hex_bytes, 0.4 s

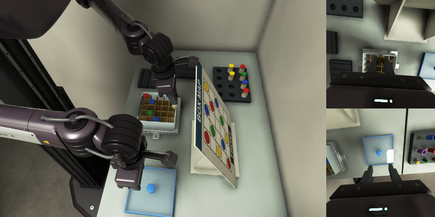R -94 566 203, -1 100 0, -11 0 -99, 46. L 6 591 478, 20 98 -2, -11 0 -99, 19. Base. Camera 708, -4 80 59, 100 5 0

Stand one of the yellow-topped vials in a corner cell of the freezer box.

7FE80680180080080095378CA1E7EE800800800DE1800800800
